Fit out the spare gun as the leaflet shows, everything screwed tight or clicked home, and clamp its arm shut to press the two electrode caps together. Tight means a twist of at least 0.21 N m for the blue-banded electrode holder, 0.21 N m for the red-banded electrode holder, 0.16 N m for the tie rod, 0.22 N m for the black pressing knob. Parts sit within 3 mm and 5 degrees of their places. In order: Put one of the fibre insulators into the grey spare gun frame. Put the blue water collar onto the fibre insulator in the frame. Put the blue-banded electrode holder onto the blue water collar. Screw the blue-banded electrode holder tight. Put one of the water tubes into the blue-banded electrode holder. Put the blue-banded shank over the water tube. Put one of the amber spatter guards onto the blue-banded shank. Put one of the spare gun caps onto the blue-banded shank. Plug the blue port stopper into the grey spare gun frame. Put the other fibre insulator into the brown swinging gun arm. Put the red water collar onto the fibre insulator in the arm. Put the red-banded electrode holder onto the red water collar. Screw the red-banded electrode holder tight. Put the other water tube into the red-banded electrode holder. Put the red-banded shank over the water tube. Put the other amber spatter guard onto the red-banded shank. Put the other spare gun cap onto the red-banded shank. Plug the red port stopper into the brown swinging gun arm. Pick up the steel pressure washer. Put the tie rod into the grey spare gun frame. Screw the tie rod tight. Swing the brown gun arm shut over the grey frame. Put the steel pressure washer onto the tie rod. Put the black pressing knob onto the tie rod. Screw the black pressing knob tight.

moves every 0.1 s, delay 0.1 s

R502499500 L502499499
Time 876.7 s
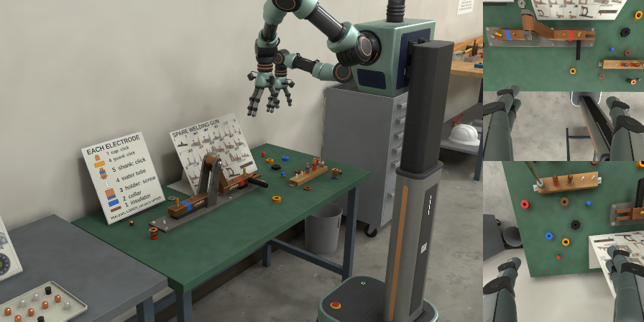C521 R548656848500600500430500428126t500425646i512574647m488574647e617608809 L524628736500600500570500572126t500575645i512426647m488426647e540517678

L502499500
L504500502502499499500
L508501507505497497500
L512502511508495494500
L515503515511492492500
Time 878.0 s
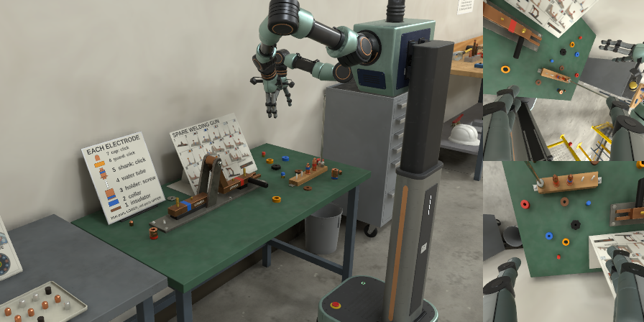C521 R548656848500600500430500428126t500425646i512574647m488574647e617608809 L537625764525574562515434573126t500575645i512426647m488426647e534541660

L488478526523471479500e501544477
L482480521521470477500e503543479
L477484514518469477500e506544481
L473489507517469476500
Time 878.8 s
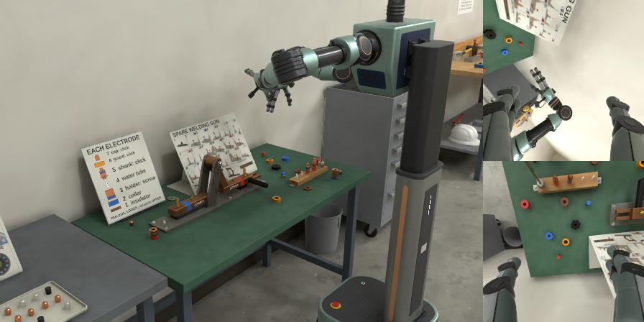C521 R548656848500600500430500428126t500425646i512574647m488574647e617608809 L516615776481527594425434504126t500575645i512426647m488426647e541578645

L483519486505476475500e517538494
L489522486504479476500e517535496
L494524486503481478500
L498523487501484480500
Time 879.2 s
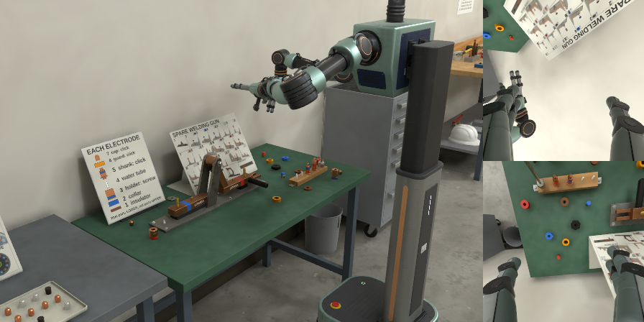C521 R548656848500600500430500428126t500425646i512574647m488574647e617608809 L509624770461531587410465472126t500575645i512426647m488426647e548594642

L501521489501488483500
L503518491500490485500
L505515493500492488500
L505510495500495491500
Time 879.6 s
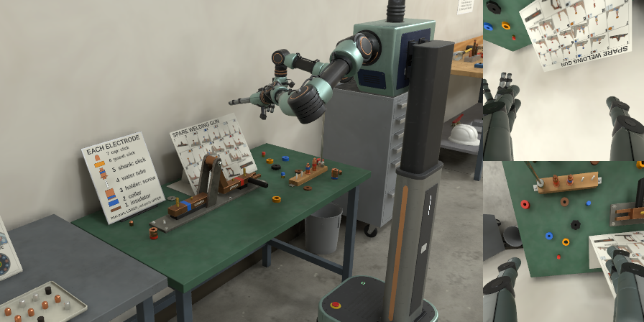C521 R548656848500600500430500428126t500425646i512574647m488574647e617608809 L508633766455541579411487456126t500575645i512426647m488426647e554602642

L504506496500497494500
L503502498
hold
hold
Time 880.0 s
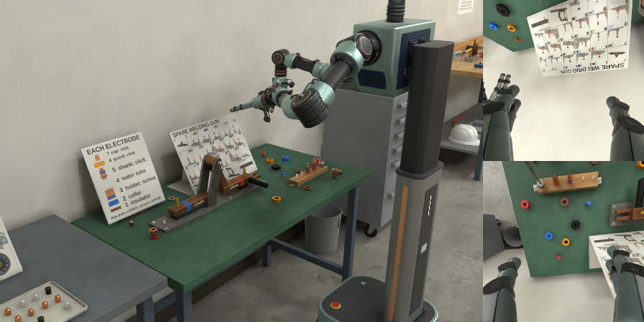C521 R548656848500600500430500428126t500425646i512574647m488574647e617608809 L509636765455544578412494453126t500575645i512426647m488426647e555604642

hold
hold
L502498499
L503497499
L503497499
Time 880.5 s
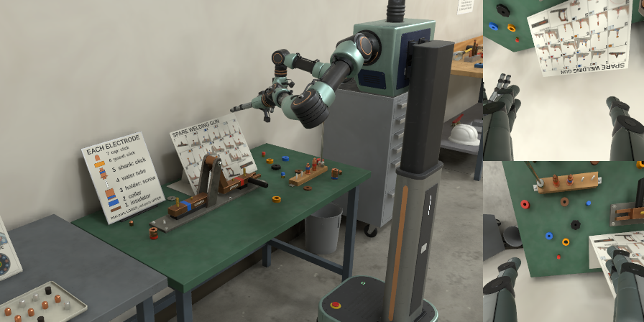C521 R548656848500600500430500428126t500425646i512574647m488574647e617608809 L509636765455544578412494453126t500575645i512426647m488426647e554603642

hold
hold
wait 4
L502498499
hold
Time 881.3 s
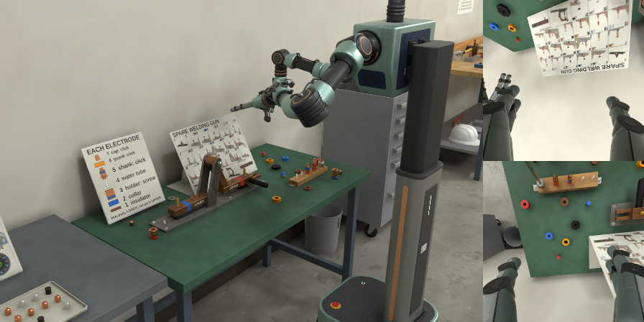C521 R548656848500600500430500428126t500425646i512574647m488574647e617608809 L510636765455544578412494453126t500575645i512426647m488426647e554602642

hold
hold
hold
R516506505 Lt500492500i500508500m500508500
R530514511 Lt500488500i500512500m500512500
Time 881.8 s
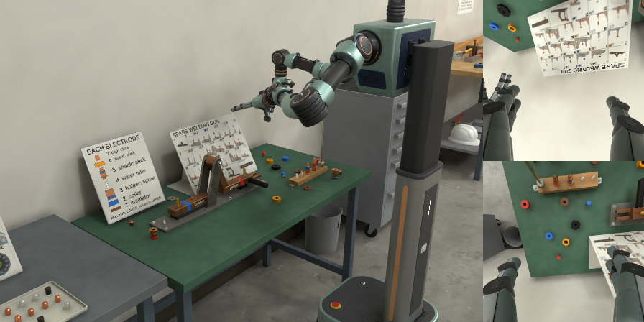C521 R550657849500600500430500428126t500425646i512574647m488574647e618610809 L510636765455544578412494453126t500574646i512428647m488428647e554602642

R540520514 Lt500489500i500512500m500511500
R544521517 Lt500491499i500511499m500511499
R546523517 Lt500493500i500511500m500511500
R546523517 Lt500494500i500511500m500511500
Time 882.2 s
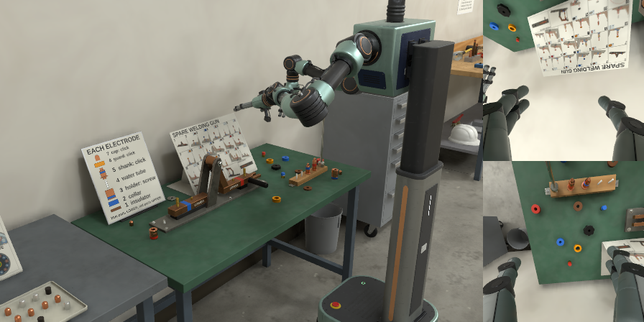C521 R567666855500600500430500428126t500425646i512574647m488574647e629624808 L510636765455544578412494453100t500560646i512443647m488443647e554602642

R546523517 Lt500494500i500512500m500512500
R544522516 Lt500493500i500512497m500512497
R545522514 Lt500493500i500512493m500512493
R547522511 Lt500492500i500513487m500513487
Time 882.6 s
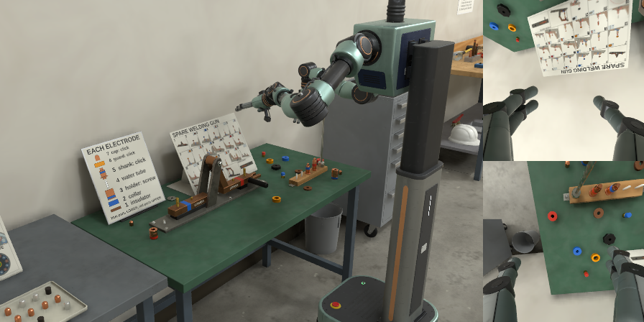C521 R586676862500600500430500428126t500425646i512574647m488574647e644634810 L510636765455544578412494453078t500553646i512458644m488458644e554602642

R546520501 Lt500491498i500510486m500510486
R546518489 Lt500491495i500503493m500504493
R544514478 Lt500491491i500502495m500502495
R543511470 Lt500490488
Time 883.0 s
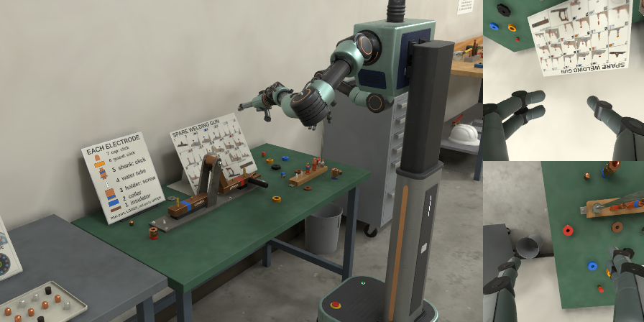C521 R605684859500600500430500428126t500425646i512574647m488574647e661642804 L510636765455544578412494453058t500542641i512467632m488467632e554602642

R541510467 Lt500495493
R539511468 Lt500497495
R533509474 Lt500498496
R524506482 Lt500497498i500501500m500501500
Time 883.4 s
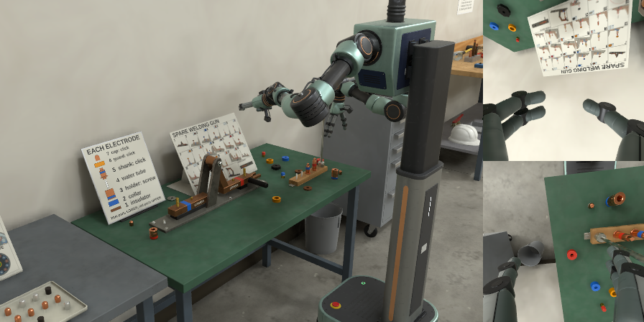C521 R620688846500600500430500428126t500425646i512574647m488574647e677647792 L510636765455544578412494453050t500535632i512468630m488468630e554602642

R513503491 Lt500495501i500504499m500505499
Lt500499499i500499500m500500501
Lt500500498
Lm500497501
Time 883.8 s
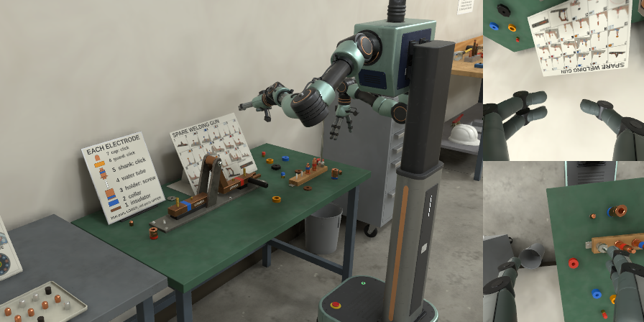C521 R623689843500600500430500428126t500425646i512574647m488574647e680648790 L510636765455544578412494453046t500532631i512469630m488470631e554602642

hold
hold
R502499499
R503499499
hold
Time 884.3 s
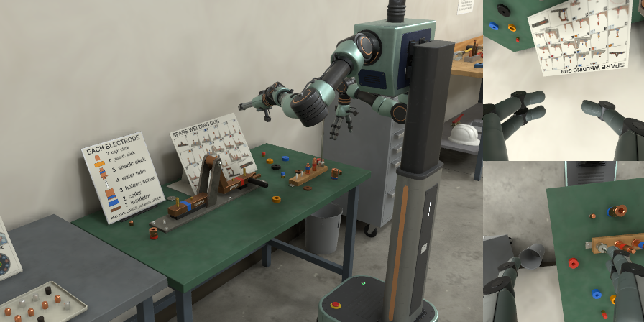C521 R624689843500600500430500428126t500425646i512574647m488574647e680648790 L510636765455544578412494453048t500533630i512468630m488468631e554602642

hold
hold
B499500496
B497499486
B494497471
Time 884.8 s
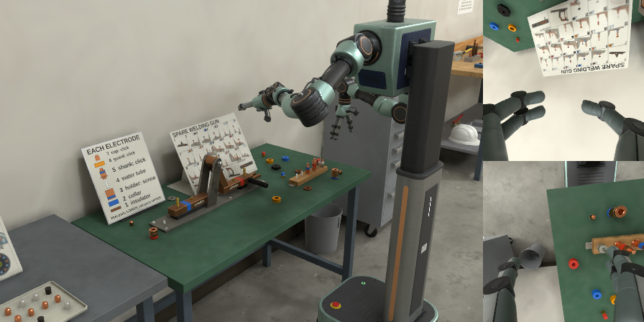C521 R625689843500600500430500429126t500425646i512574647m488574647e682648789 L510636766456544578412494454048t500533630i512468630m488468631e553602644

B491496455
B488496443
B486495435
B485495429
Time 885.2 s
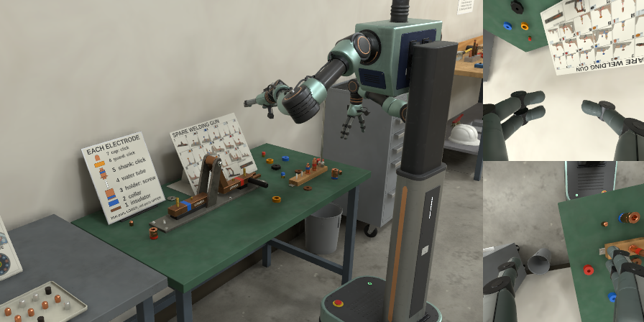C521 R645689844500600500420500439126t500425646i512574647m488574647e695648781 L521636784467544584406494466048t500533630i512468630m488468631e545602658

B484495427
B484495427
B486495435
B489496444
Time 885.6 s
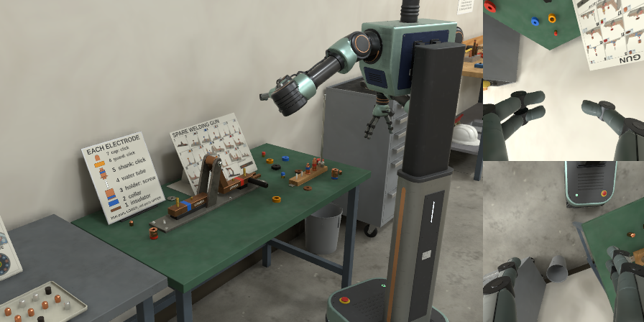C521 R675689840500600500410500457126t500425646i512574647m488574647e711648769 L541636807485544589401494487048t500533630i512468630m488468631e539602679

B491496454
B494497469
B497499486
hold
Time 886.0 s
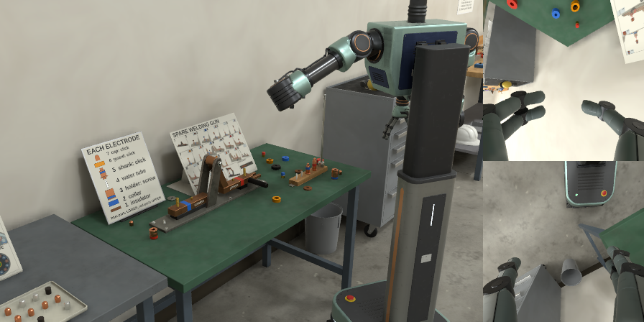C521 R692689835500600500405500468126t500425646i512574647m488574647e717648762 L555635818496544590400494499048t500533630i512468630m488468631e537602689

hold
hold
hold
hold
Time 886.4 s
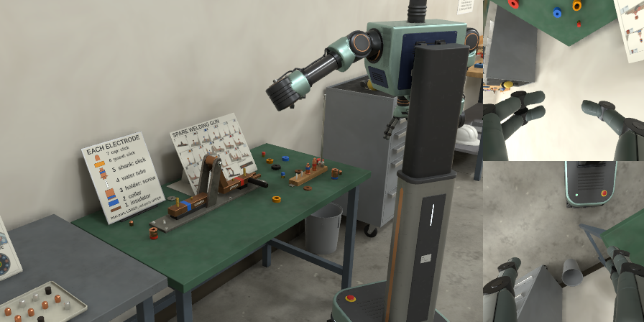C521 R691689835500600500405500468126t500425646i512574647m488574647e717648762 L554636818496544590400494499048t500533630i512468630m488468631e537602689

hold
R501503499e500504501 L501503499e500504500
R500511500e500512501 L500511499e500512500
R500519500e500519501 L500518499e501520500
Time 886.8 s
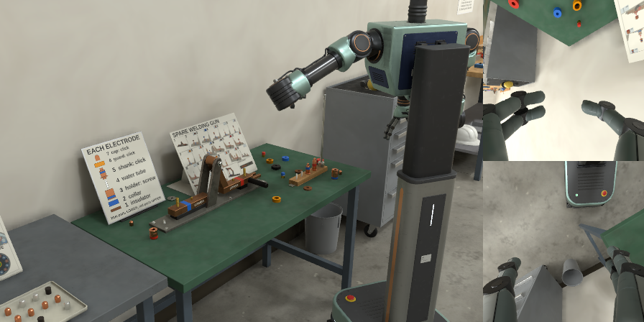C521 R692690835500600500405500468126t500425646i512574647m488574647e717650762 L554637818496544590400494499048t500533630i512468630m488468631e537604689

R501521500e500521500 L501521499e502525500
R501520499e500521500 L502519500e500522500
R502515499e500518500 L502514499e498514501
hold
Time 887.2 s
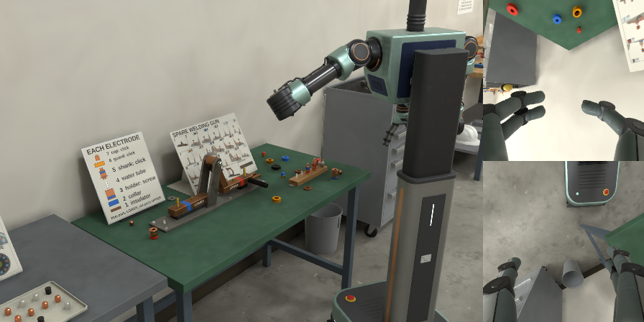C521 R691699835500600500405500468126t500425646i512574647m488574647e717658762 L554646818496544590400494499048t500533630i512468630m488468631e537613689

hold
hold
R501500499
hold
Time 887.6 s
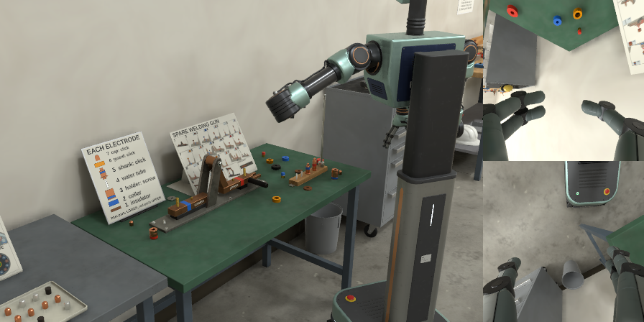C521 R692700835500600500405500468126t500425646i512574647m488574647e717658762 L554647818496544590400494499048t500533630i512468630m488468631e537613689

L500501499499499500500
L502509500496496500500
L505516500492493499500
L508520500490492499500
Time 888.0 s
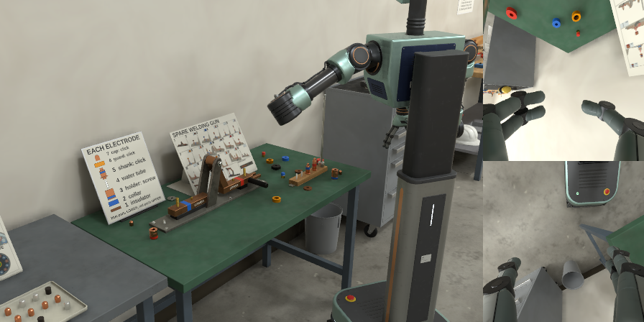C521 R691700835500600500405500468126t500425646i512574647m488574647e717659762 L554650818493547588400494495048t500533630i512468630m488468631e546626689

L508524501489491498500
L508527502487490497500
L509529502486489497500
L509534502485487496500
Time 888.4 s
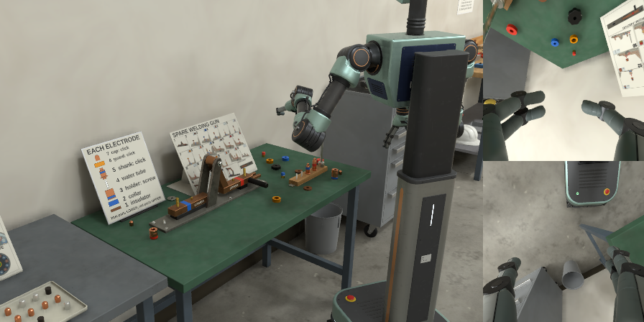C521 R692700835500600500405500468126t500425646i512574647m488574647e717659762 L557661818483562577402495482048t500533630i512468630m488468631e572650700

L510540502482485494500
L511545502480483492500
L511546503480483491500
L511546503481483490500
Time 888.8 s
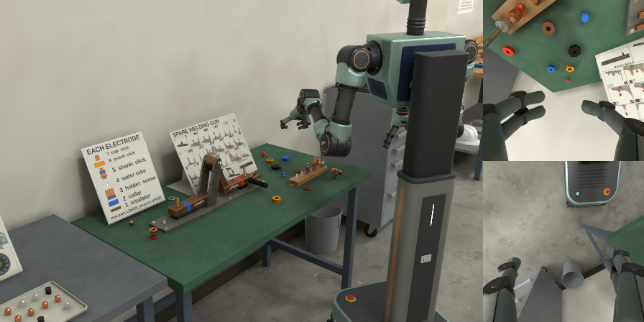C521 R692700835500600500405500468126t500425646i512574647m488574647e717659762 L561679819476581553408497462048t500533630i512468630m488468631e597658718

L510547502481483489500
L509547502482483488500
L509547502483483487500
L509548502484483485500
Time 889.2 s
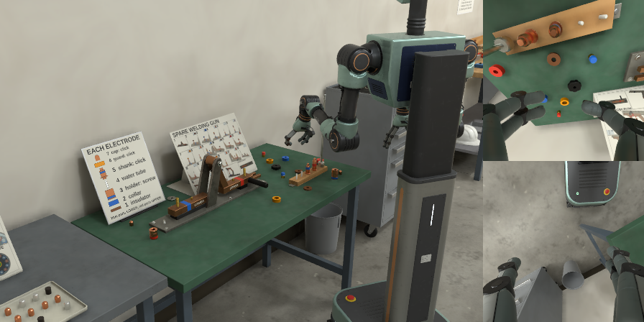C521 R692700835500600500405500468126t500425646i512574647m488574647e717659762 L565700820481596523419498441048t500533630i512468630m488468631e601657734

L508547502486483485500
L506541501489486487500
L504532500493492492500
L502519499497497496500
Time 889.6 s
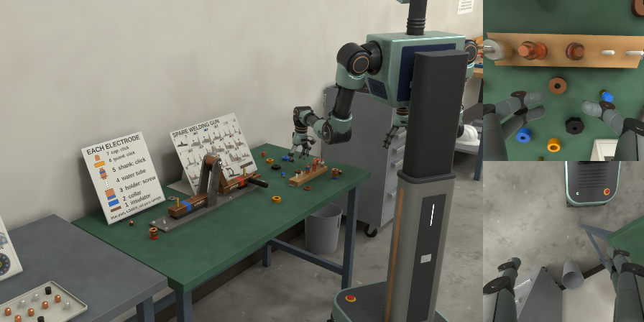C521 R692700835500600500405500468126t500425646i512574647m488574647e717659762 L568719820498600501434499425048t500533630i512468630m488468631e595654745

L501507499
hold
hold
hold
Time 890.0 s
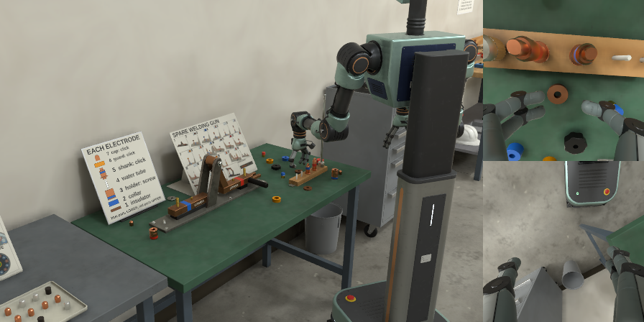C521 R692700835500600500405500468126t500425646i512574647m488574647e717659761 L569723820500600500435500424048t500533630i512468630m488468631e594653746

hold
hold
L499500500
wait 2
L501500500
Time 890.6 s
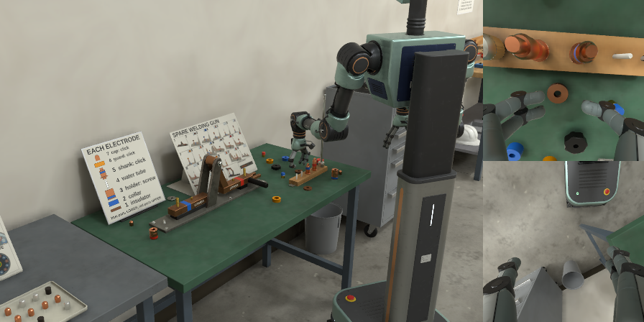C521 R692700835500600500405500468126t500425646i512574647m488574647e717659762 L568723821500600500435500424048t500533630i512468630m488468631e594653746

L503506503
L506512506500501499500
L505516505
L502517502
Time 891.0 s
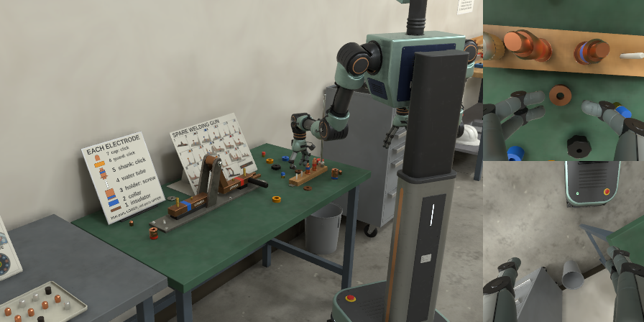C521 R692700835500600500405500468126t500425646i512574647m488574647e717659762 L570727823501600500434500425048t500533630i512468630m488468631e594652749

L500514500
L500510499
L500505498
hold
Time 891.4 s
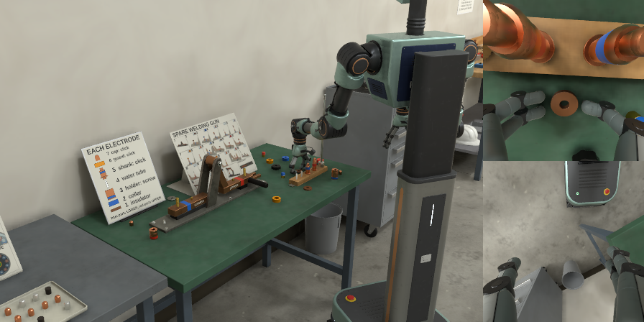C521 R692700835500600500405500468126t500425646i512574647m488574647e717658762 L570732823501600500434500425048t500533629i512468630m488468630e594652750

hold
hold
Lt500496500i500505500m500505500
hold
hold
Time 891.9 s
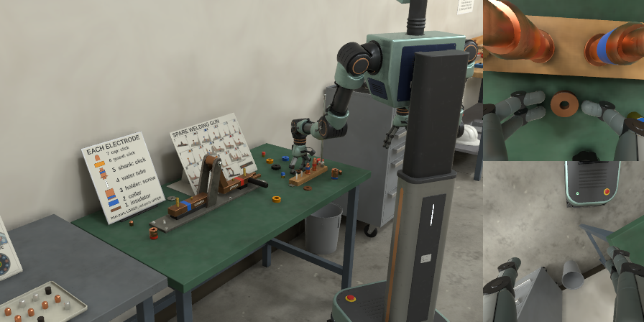C521 R692700835500600500405500468126t500425646i512574647m488574647e717659762 L570732823501600500434501425045t500531629i512469630m488469630e594652750

L500501498t500495500i500505500m500505500
Lt500495500m500504500
Li500504500m500504500
Li500504501m500504501
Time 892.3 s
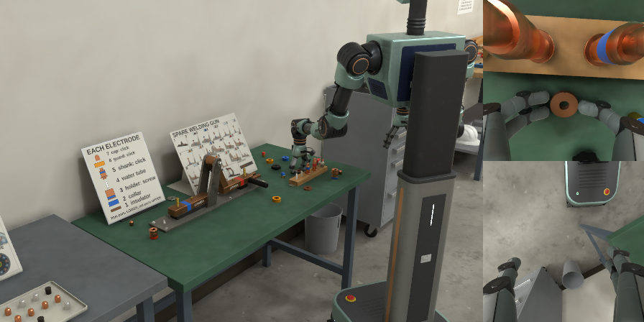C521 R692700835500600500405500468126t500425646i512574647m488574647e717659762 L570732823501600500434500425035t500526629i512475630m488475630e594652750

Lt500498501i500504501m500504501
Lt500503501i500499501m500504501
Lt500503500m500505500
Lt500498499i500503499m500502499
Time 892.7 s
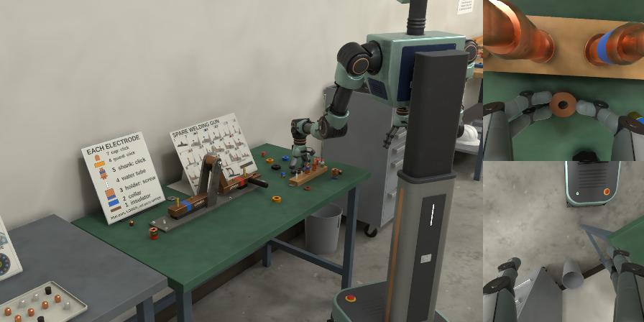C521 R692700835500600500405500468126t500425646i512574647m488574647e717659762 L570732823501600500434500425032t500526630i512477631m488478631e594652750

Lt500492497i500506498m500504498
Lt500488495i500509496m500505497
Lt500490496i500507497m500506497
R501497493 L500497498t500489496i500508497m500508497
